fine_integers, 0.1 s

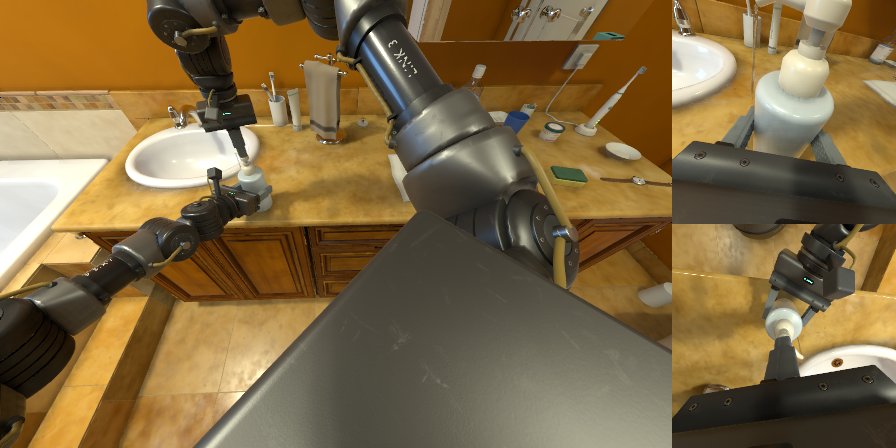R 617 -258 198, 1 0 -100, 43 90 0, 0. L 620 -264 70, 39 -86 -34, -91 -42 0, 68. Camera 100 -54 544, 42 -45 -79, -73 -68 0
61745,-25795,19827,6934,30588,-2,0,62012,-26449,6977,18166,-11668,12820,6813

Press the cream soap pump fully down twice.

61779,-25817,18634,6945,30636,-17,0,62076,-26509,6879,18185,-11647,12781,5893
